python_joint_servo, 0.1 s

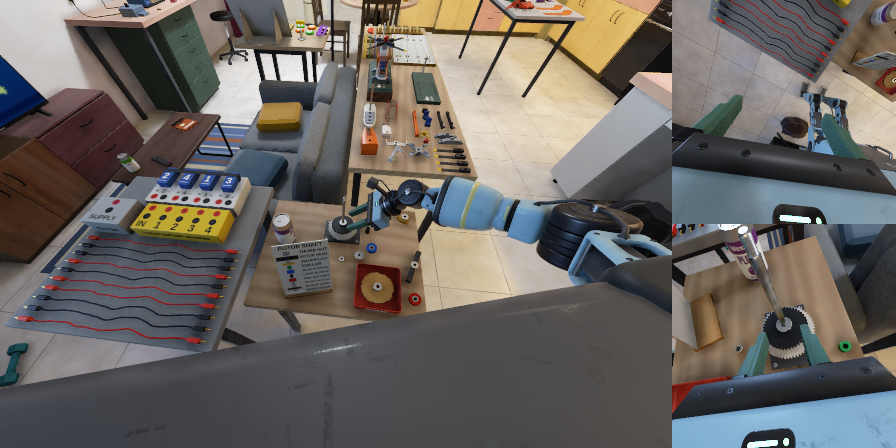R joints 82 39 -86 76 -66 35 -63, 571 -130 80, 21 71 -67, 96 -29 0, 45. L joints 43 118 7 117 126 -100 27, 309 430 510, 0 0 -100, 0 -100 0, 110. Torso joints 433. Base. Head -9 55. Camera 171 -12 652, 56 -9 -82, -16 -99 0
right.servo_j([1.424, 0.679, -1.496, 1.324, -1.150, 0.609, -1.105])
right.gripper.move(0.045)
left.servo_j([0.745, 2.058, 0.116, 2.041, 2.206, -1.749, 0.474])
left.gripper.move(0.110)
torso.move(0.433)
base.move(0.000, 0.000, 0.000)
head.move(-0.164, 0.961)

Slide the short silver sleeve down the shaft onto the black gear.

right.servo_j([1.415, 0.758, -1.490, 1.420, -1.147, 0.637, -1.121])
right.gripper.move(0.041)
left.servo_j([0.746, 2.056, 0.115, 2.040, 2.205, -1.750, 0.473])
